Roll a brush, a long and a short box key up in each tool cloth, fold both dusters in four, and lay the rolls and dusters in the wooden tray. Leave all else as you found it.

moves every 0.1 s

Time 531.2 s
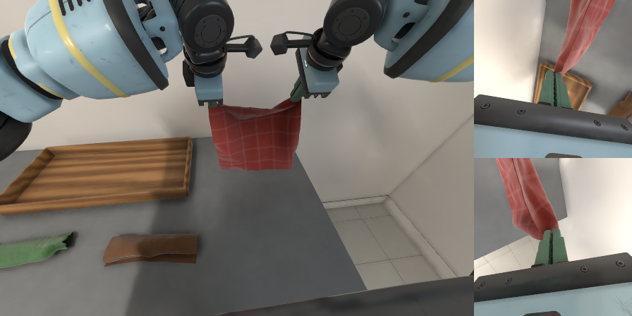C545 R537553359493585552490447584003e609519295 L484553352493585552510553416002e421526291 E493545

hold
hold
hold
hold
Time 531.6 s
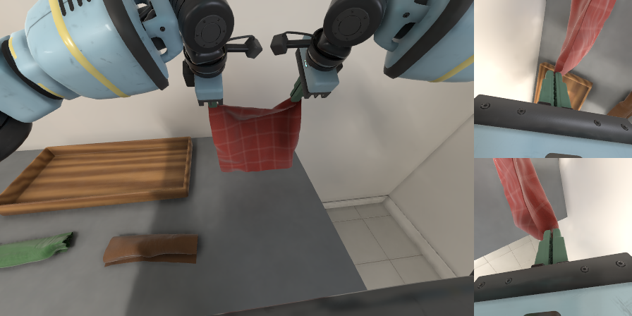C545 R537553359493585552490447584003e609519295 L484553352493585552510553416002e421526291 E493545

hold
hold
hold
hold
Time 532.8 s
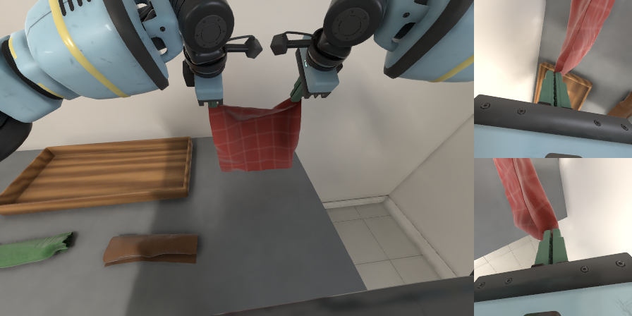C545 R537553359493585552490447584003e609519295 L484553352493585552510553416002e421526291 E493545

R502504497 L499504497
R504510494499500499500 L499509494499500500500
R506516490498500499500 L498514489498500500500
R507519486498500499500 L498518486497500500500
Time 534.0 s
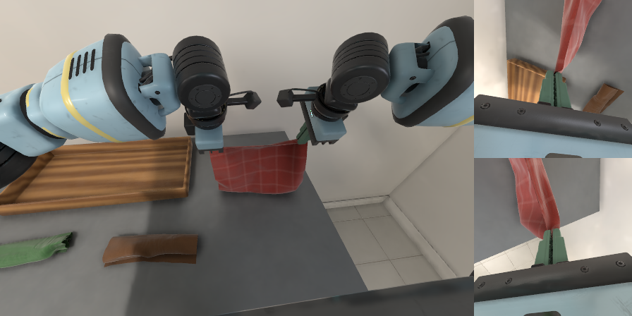C545 R542574340496592539489460591003e617526291 L485574333495592539511539409002e415537291 E493545

R502519480495500500500 L502518481495500500500
R502520480494500500500 L502520480494500500500
R503520481494500499500 L502519480494500499500
R503520481495500499500 L501519481494500499500
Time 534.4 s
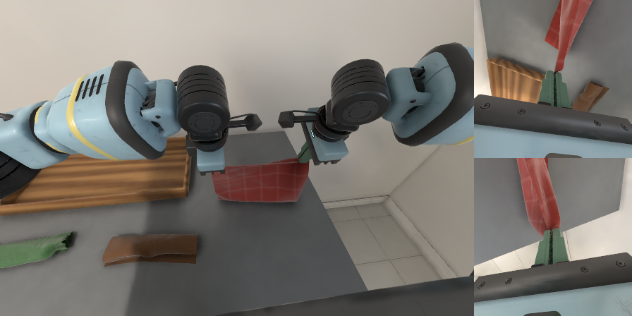C545 R543583332496595532489468594003e619530290 L486582324496595532511532406002e414542291 E493545

R502519481495500499500 L501519481494500500500
R502519481494500499500 L502520480494500500500
R503520481494500499500 L503520480495500500500
R503520480494500499500 L502519481495500499500
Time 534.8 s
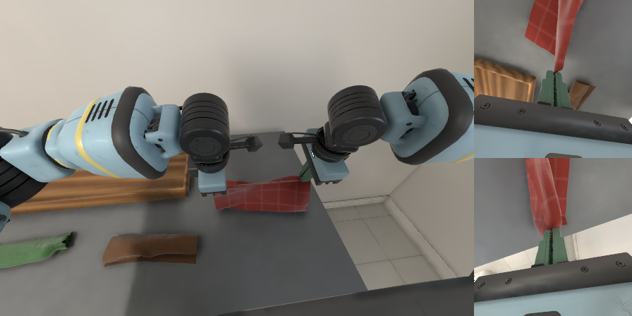C545 R544592323497597524488476596003e620533290 L487591316497597524512524404002e414548291 E493545

R502519481494500499500 L502518481494500499500
R502519481494500499500 L502519481494500500500
R502519481495500500500e503505498 L502520480494501500500
R503519481495500500500 L502519481495501499500
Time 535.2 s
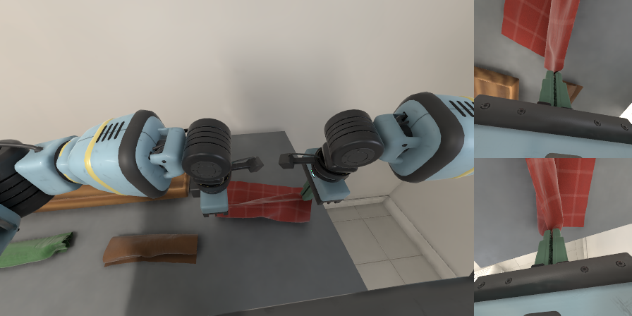C545 R545600315498599516488484598003e621537289 L488599308498599515511515402002e414554291 E493545

R502515484495500499500 L502515485496500499500
R501511489 L501511489496500500500
R501505495498500500500 L500505494
hold
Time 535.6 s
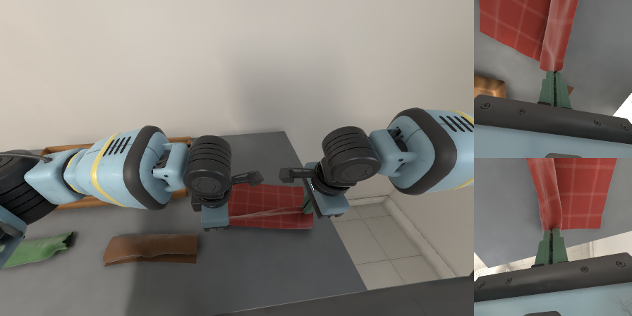C545 R546605310499599511488489599003e622539289 L488604303498599510511510401002e414557290 E493545

hold
hold
hold
R500500502499501500500 L500500505499499500500
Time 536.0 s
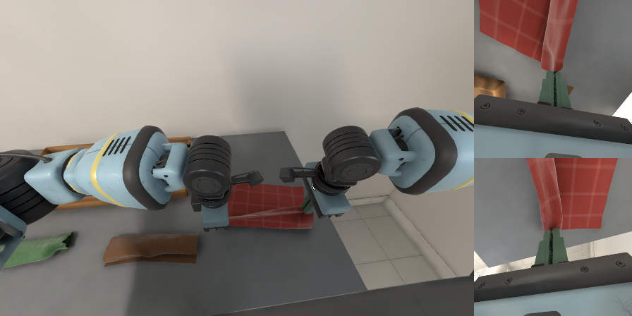C545 R546605310499599510488490599003e622539289 L488604303498599510511510401002e413557290 E493545

R501500504497503499500 L501499509498499499500
R501501507495504499500 L502499514496500499500
R501501509494505500500 L501499518495500500500
R502501510494505500500 L501498520495500500500
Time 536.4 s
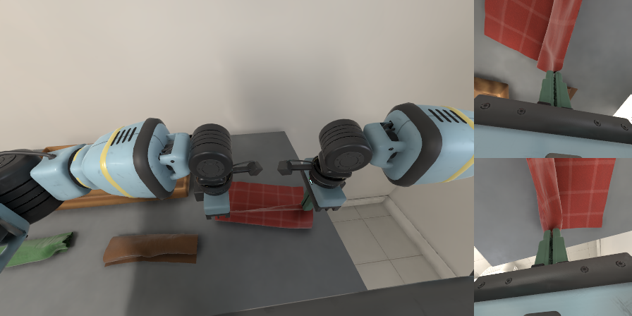C545 R546606312500600504494496600002e620539290 L489604308499600505512505401002e415557291 E493545

R502502510493505499500 L502498520496499499500
R501503511493505500500 L502500519495498499500
R501504512493506500500 L502502519494496499500e508498503
R502504512493506500500 L502503519494494499500
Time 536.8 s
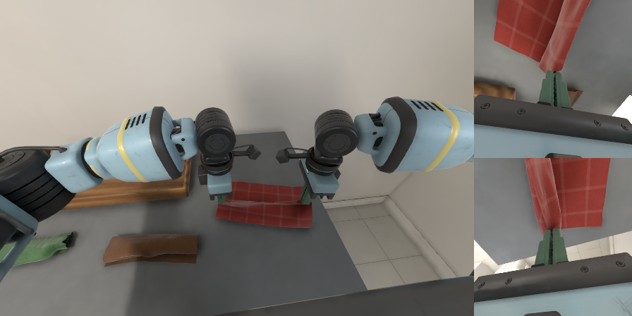C545 R547607317500600493502507600002e618540293 L490604317501600496515496401002e418557292 E493545

R502505512492506500500 L502503520495494499500
R501505512492506501500 L502504519495494499500
R501506512492506501500e492502506 L502506518494494499500
R501507512492506501500 L502507518494493499500
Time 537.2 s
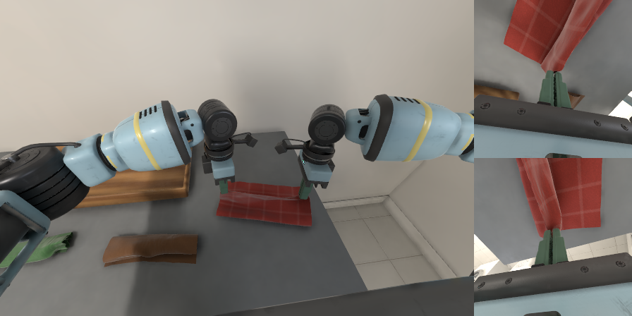C545 R548609322498598481511519598002e615542295 L490606325503599488524487404002e423557293 E493545

R501508513492507501500 L501509518495492498500
R501509512491507502500 L502511517495492498500
R501509512491506502500 L502511516495492498500
R501510511491506502500 L502512515495492499500
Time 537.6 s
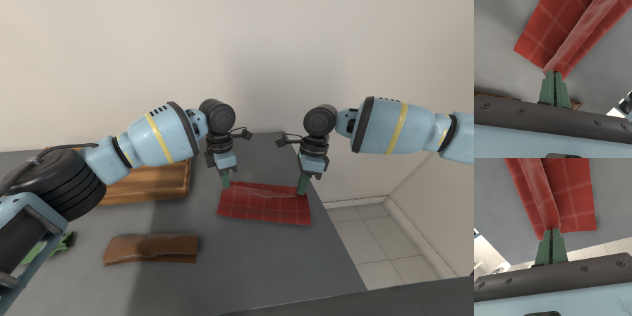C545 R548613328493595468520533593002e611545298 L491610333508598480535478409002e429560293 E493545

R501511511491506502500 L502513515495492499500
R501512510491506502500 L501514514496493498500
R501513510492506502500 L501515513497494498500
R501513510492505503500 L502516512496494498500
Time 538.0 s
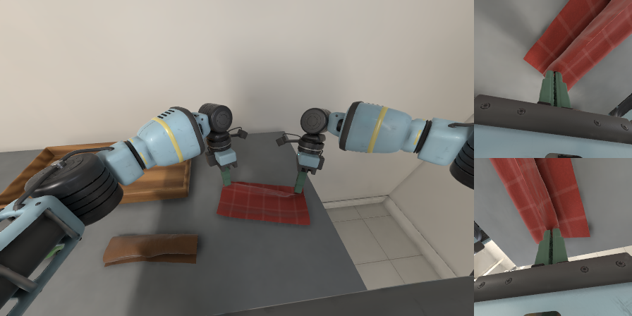C545 R548618332487589457527545585002e606550301 L491616339513596474544471415002e436562293 E493545

R501513509492505503500 L502516512496493498500
R501512507493504502500 L501513509497494498500
R501509504495503501500 L500509506
R500504502498502501500 L500505503500498500500
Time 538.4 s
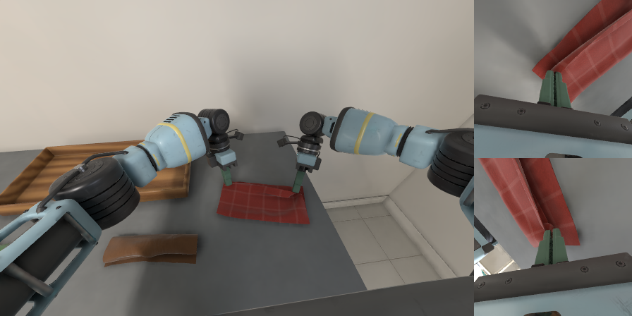C545 R549623335481584448530555578002e601555303 L492622343518594471549466420002e443564293 E493545

L500502501500499500500
hold
hold
R500499500499503498500
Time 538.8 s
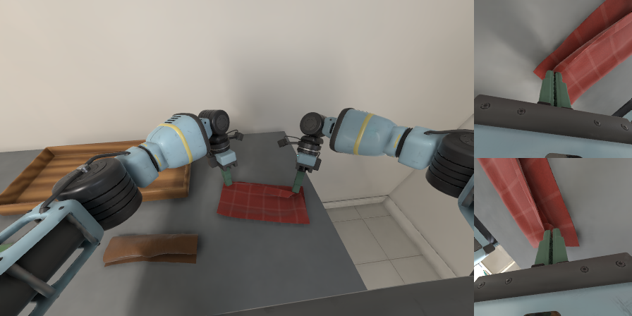C545 R549623336480583448530555578002e601556303 L492622343518594471550466420002e443564293 E493545

R500499500499507496500
R500498500499512495500e505493499 L500499500
R500497500499515494500
R500497500499516493500
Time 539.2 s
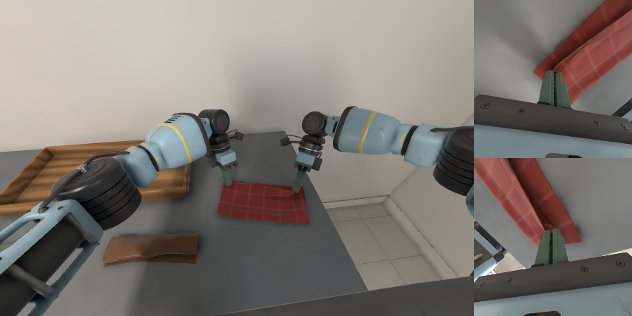C545 R549622335478584451546554571002e603553302 L492622343518594471550466420002e443564293 E493545

R499497500500516492500 L500499501
R500497500499516492500
R501497500499517493500
R500498500499517493500
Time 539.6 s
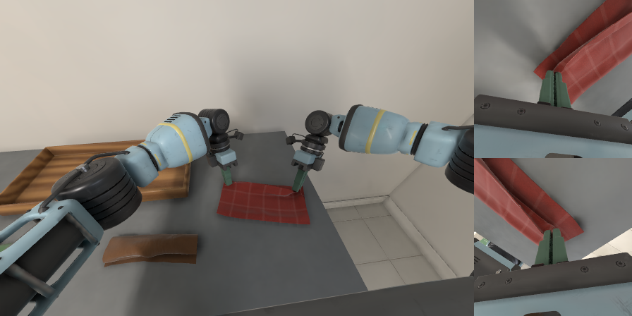C545 R549621335476586456568547556002e606551300 L492622343518594471550466420002e443564293 E493545

R500498500499516493500
R501498500499516493500 L500500501
R501498500498517494500e505493497
R500498500498517495500
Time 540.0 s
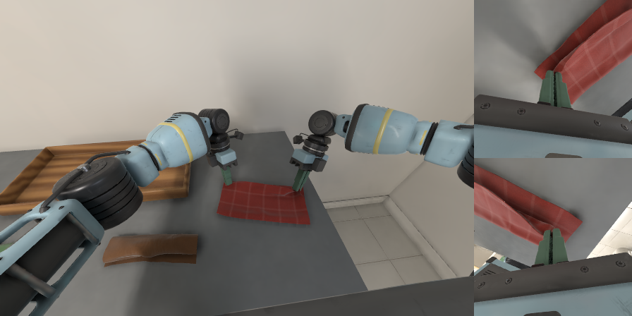C545 R549620335475588460585540535002e609549299 L492622344518594471550466420002e444564293 E493545

R500498500498517495500
R500500500498517494500
R500499501498516494500
R500499500498516495500 L500499500
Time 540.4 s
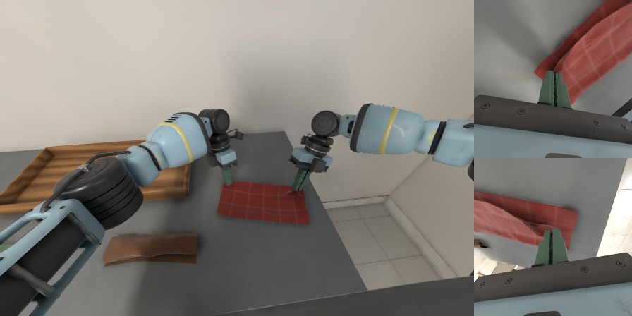C545 R549620336473590465594533511002e611547298 L492622344518594471550466420002e444564293 E493545

R501499500498517495500
R501500501498517494500e503493498
R500500501497517494500
R500500500496517495500 L500500501
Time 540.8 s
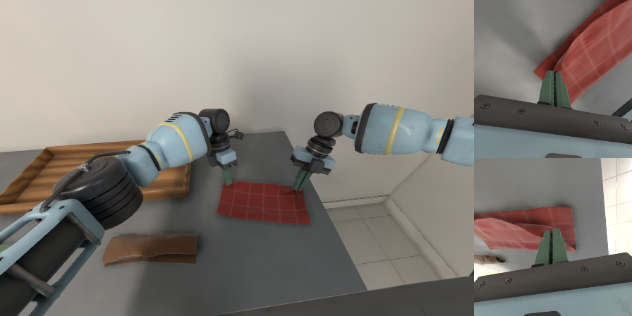C545 R549619336472591469596525485002e612545297 L492622344518594471550466420002e444564293 E493545

R501501500496517496500
R501501501496517496500 L501499500
R501501501496516496500
R500502501495516495500
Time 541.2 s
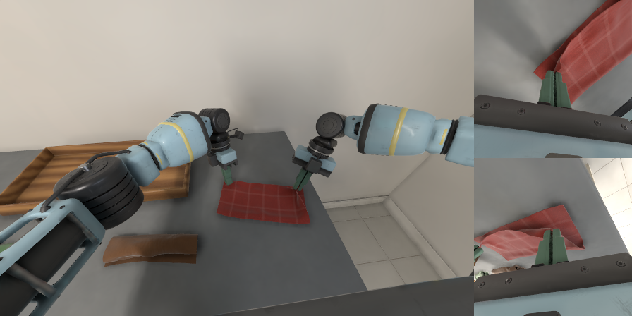C545 R549620336470591471590517460002e613545296 L492622344518594471550466420002e444564293 E493545

R500502501495517495500e499496501 L500500501
R501502501495517496500
R501502501496516496500
R501502501496513496500
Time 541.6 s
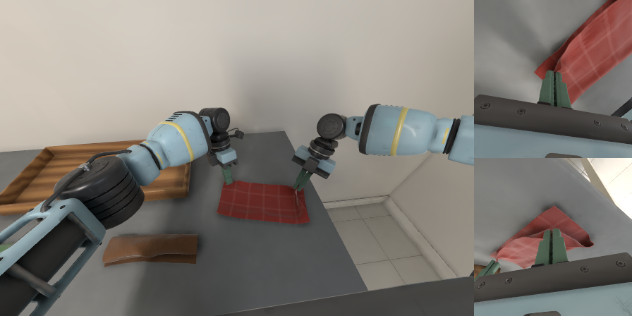C545 R550621336469591472578507438002e613544296 L492621344518594471550466420002e445563293 E493545

R500501500497509498500
R500501500499505499500
hold
hold
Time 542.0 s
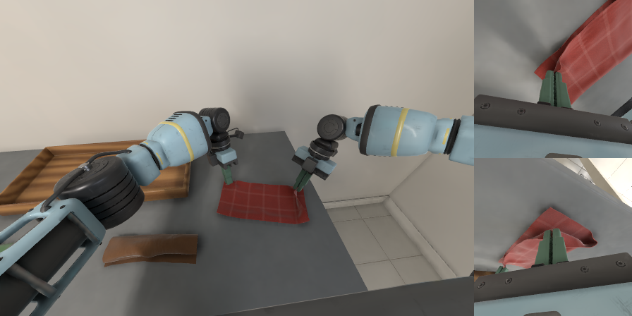C545 R550621337469591473572504431002e613544296 L492621344518594471550466420002e445563293 E493545

R500500500501497501500
R500500500502493503500
R501501500504489505500 L499501500
R501501500505487507500 L499501500499501500500
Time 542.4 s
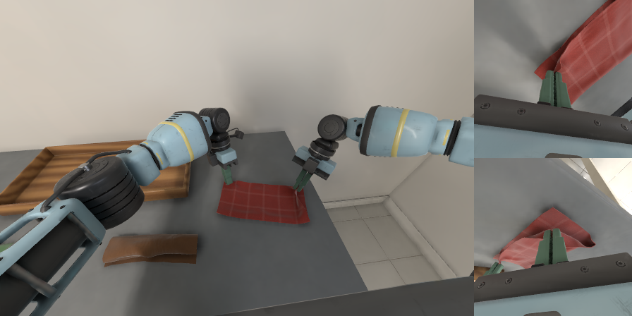C545 R550621336468591473578509439002e614545296 L492621344518594471550466420002e445563293 E493545

R501501500506485507500 L500501500
R501501500506485507500e502502498
R501501500505485507500 L499501500
R501500500505485507500
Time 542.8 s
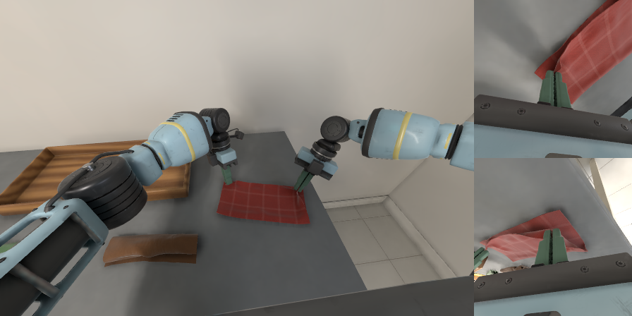C545 R550622337464589472588523459002e615547295 L492622344518594470549466420002e446563293 E493545

R501502500505485507500 L499502500
R501501500506485507500
R501501500506485507500 L500501500
R501501499505486506500 L499501500
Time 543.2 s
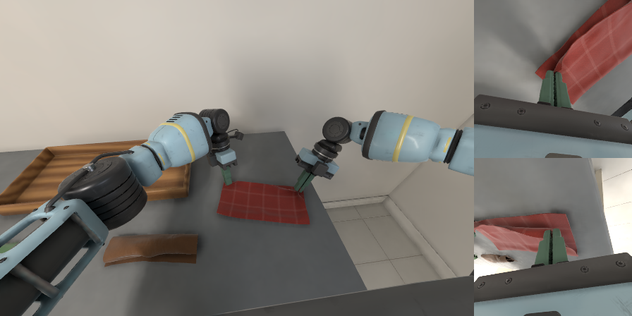C545 R551623337461588471592535483002e616549294 L492623344518594470549465420002e446564293 E493545

R501500500504488505500
R501500500503491504500
hold
hold
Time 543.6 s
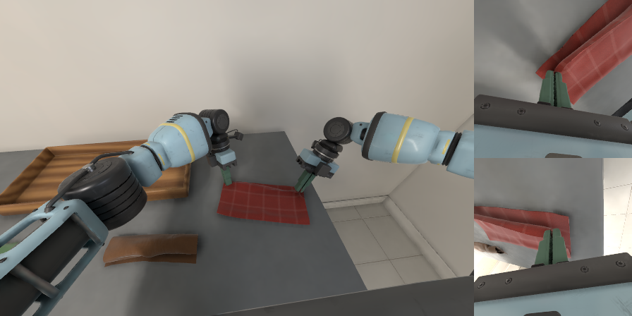C545 R551623337460586470591541497002e616551294 L491623344518594470549465420002e446564293 E493545

hold
hold
R500500500501500500517 L500500500500500499516
hold
L500500500500500500500
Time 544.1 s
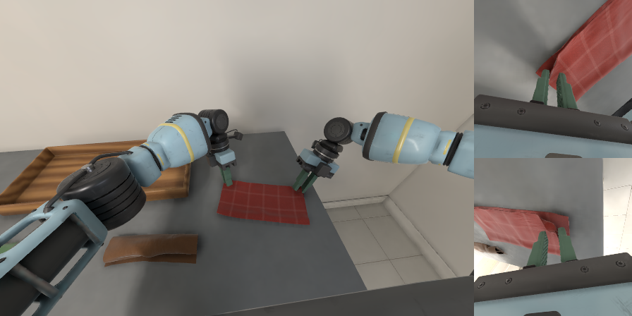C545 R551623337460587470591541497019e617551294 L491623344519594470549465420018e445564293 E493545

hold
hold
hold
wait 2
R502500504498501499500 L498500503
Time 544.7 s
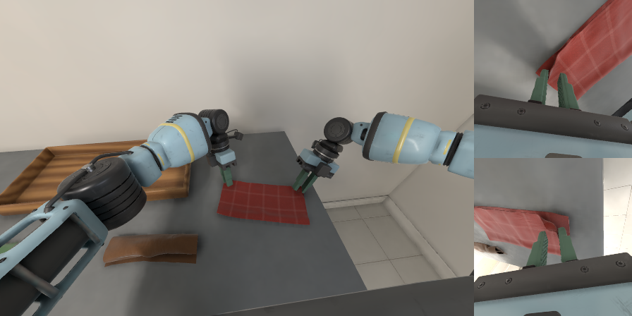C545 R551623337460587470591541496019e617551294 L491623345518594470549465420018e446564293 E493545

R505500508497502498500 L495498507
R509498512496504496500e492495506 L491495511501500501500
R512495513497506494500 L489492512502499502500
R510490511501505493500 L489487509504499503500
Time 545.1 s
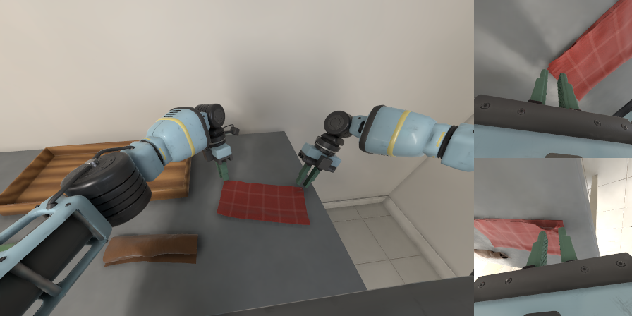C545 R555621342464588469593534489019e613549296 L487620349517595472550468420018e449561293 E493545

R508488506506504493500 L490483504507500503500
R505488501508503493500 L490481499507502504500
R503491498507502494500 L490482494506503504500e469491502
R502494496506501495500 L491483491506503503500
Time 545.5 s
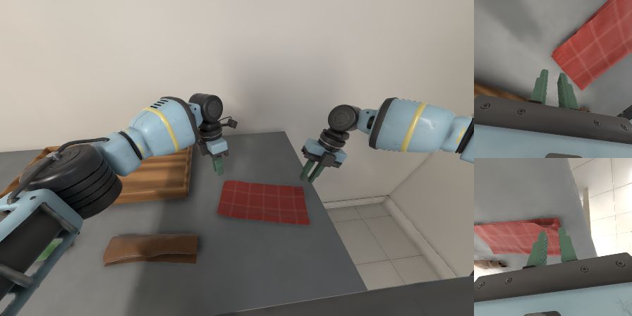C545 R558616342472594480596526488019e617544294 L483612348510598482549479416018e436558294 E493545

R500496495506500496500 L491485489506504502500
R499496495506500496500 L491484488505504502500
R499497493505500495500 L491485488505504503500
R499497493505500495500 L491485488505505503500
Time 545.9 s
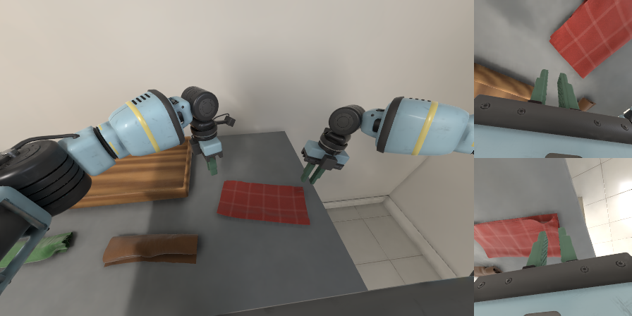C545 R557614339479597488597520490019e619541291 L479605342505599490545489411018e424555293 E493545

R499497493505500496500e502490497 L491485488505505503500
R499496494505501496500e502490497 L491484489505504502500
R498496494505501496500 L492485489505504502500
R499499494504500497500 L493489491504504502500
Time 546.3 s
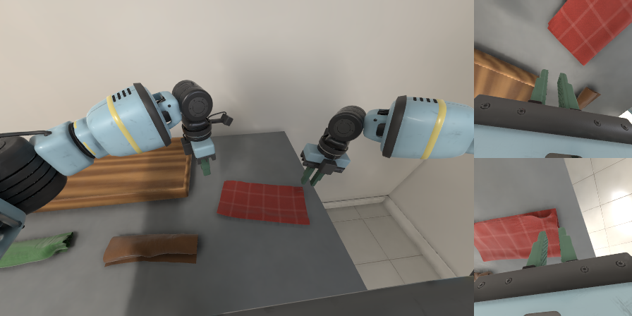C545 R556613337484599496598515491019e621538290 L476599337501600498539498408018e416552292 E493545

R500498496503500498500 L495491494503503502500
R500499498 L498495497
R500500500500500499500
L500500500
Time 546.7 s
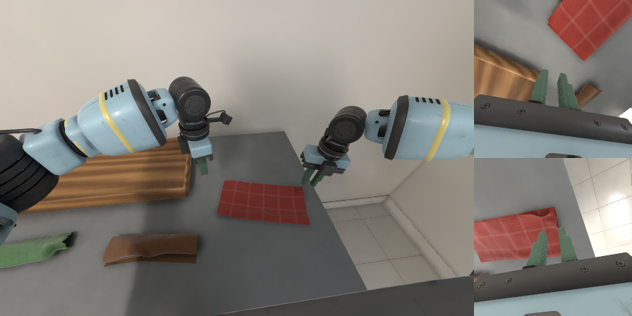C545 R556613336486599498599514491019e621537289 L475597336500600500537500407018e414550291 E493545

hold
R499500499500500500521 L500500499
R498502497 L499501494500501500500
R498504495501500499500 L497501489500502500500
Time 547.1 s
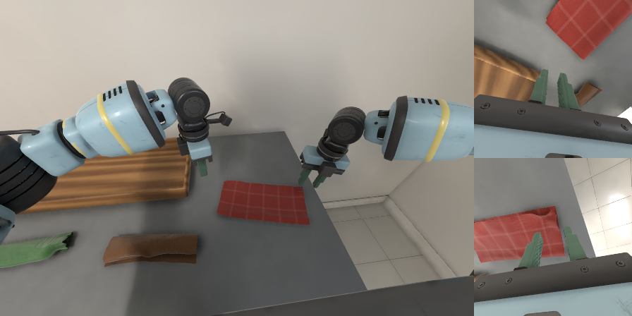C545 R556614335486599498599513491040e621537290 L474597335500600500536500407018e413551291 E493545

R497507492501500497500 L494501482500503500500
R495509490501500497500 L493501477500503500500
R494511488501500497500 L492501475500504500500
R495511488501500497500 L492501475500504500500
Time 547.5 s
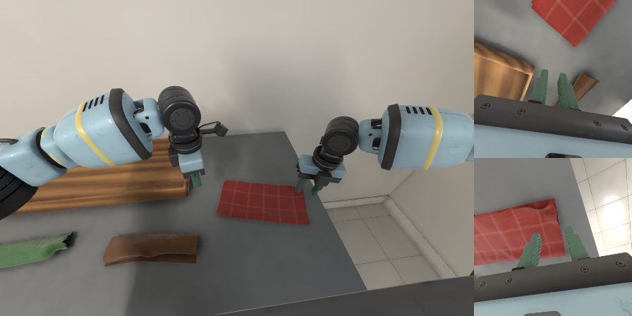C545 R554618331491600500599509491040e620538290 L471597325500600500531501405018e406552288 E493545

R496509491501500497500 L493502475500504500500e483500492
R497507493 L493502475499505500500
R497506495500500498500 L493501476499505500500
R497507495 L493501476500504500500
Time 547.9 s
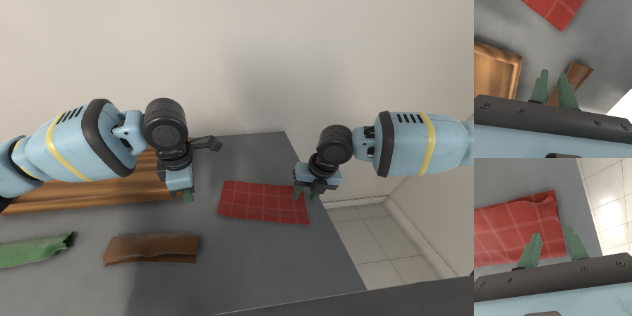C545 R552621328494600501599506491040e619539292 L468598314500600500524500403018e399553284 E493545

R497507496 L492501475500504500500
R498506497500500499500 L492502475499504500500
R499505498 L493502475499504500500
R499506498 L493501475500504500500
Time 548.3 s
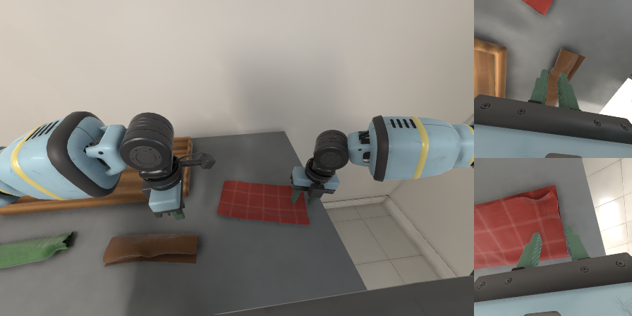C545 R552624327496600501599505491040e618540293 L465599303500600500518500402018e393554281 E493545

R500506499 L493501475500504500500
R500506500 L493501476499504500500
R500505501 L494501481499504500500
R500503500 L496501486
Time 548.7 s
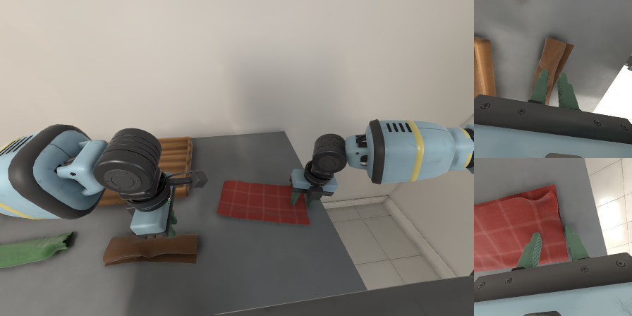C545 R552626327496600500599505491040e617541293 L463599293500600500513500401018e389555277 E493545

R500501500 L498501493500501500500e497497498
hold
hold
hold
R500502500
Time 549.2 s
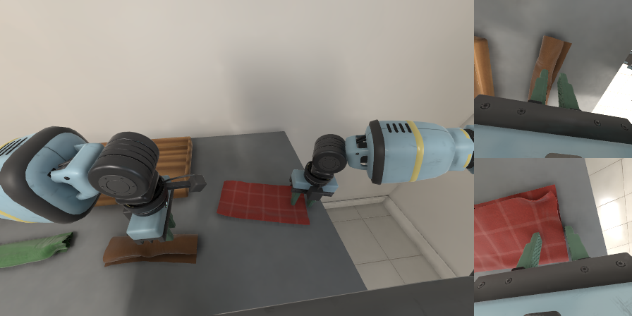C545 R552626326495600501599505491040e617541293 L462599292500600500512500401018e388554277 E493545

R500503500
R500504500
R500504500
R500504500
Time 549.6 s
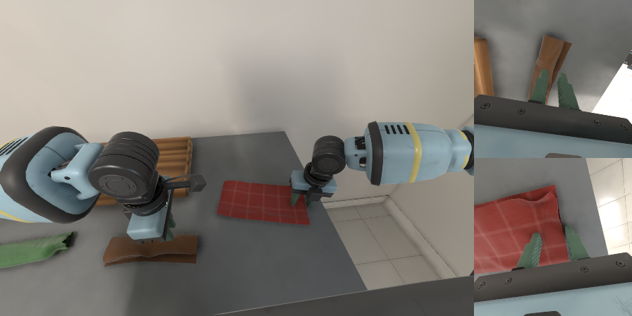C545 R552627327496600501599505491040e617542293 L462599292500600500512500401018e388554277 E493545

R500505500 L500500500
hold
R500504500
hold
hold
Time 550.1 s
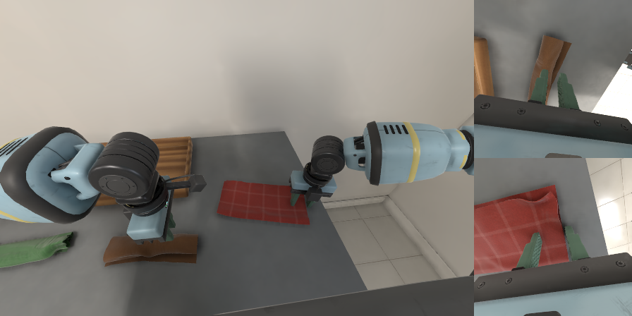C545 R552627327496600501600504491040e617542294 L462600292500600500512500401018e388554277 E493545

hold
R500504500500500501495
hold
R498503500500499501495
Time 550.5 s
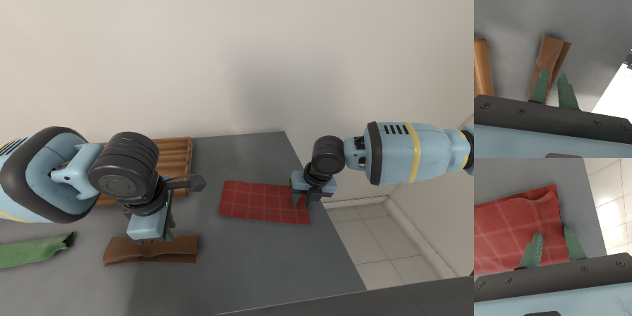C545 R552627327497600501600504491032e617542294 L462599292500600500512500401018e388554277 E493545

hold
R498503500500500501495
hold
R499504500500500501495
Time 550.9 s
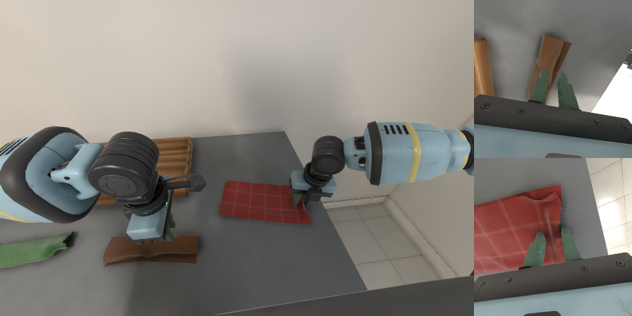C545 R552627327496600501600504491022e617542294 L462599292500600500512500401018e388554277 E493545

hold
R500504499500500500495
hold
R501504499499500500495
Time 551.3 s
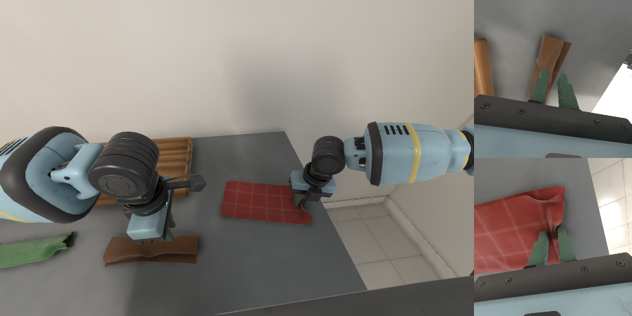C545 R551627327495600501599505491013e617542293 L462599292500600500512500401018e388554277 E493545

hold
R501504499500500499496
hold
R501504499499500500497
